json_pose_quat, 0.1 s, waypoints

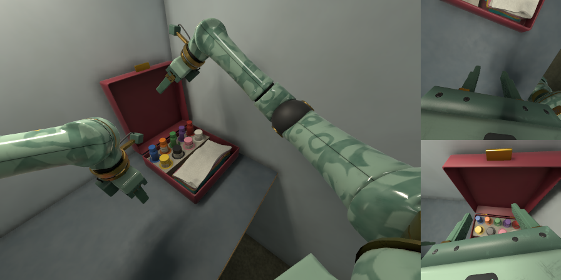R 697 -140 347, 55 48 -68, 69 -72 5, 88. L 445 44 167, 5 -9 -99, -85 -53 0, 46. Camera 150 -36 565, 68 -32 -66, -43 -90 0
{"right": {"position": [0.697, -0.140, 0.347], "rotation": [0.128, -0.847, -0.350, -0.380], "gripper": 0.088}, "left": {"position": [0.445, 0.044, 0.167], "rotation": [0.028, 0.873, -0.485, 0.046], "gripper": 0.046}}

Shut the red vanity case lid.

{"right": {"position": [0.730, -0.125, 0.376], "rotation": [0.128, -0.844, -0.271, -0.446], "gripper": 0.092}, "left": {"position": [0.442, 0.056, 0.165], "rotation": [0.025, 0.878, -0.476, 0.044]}}
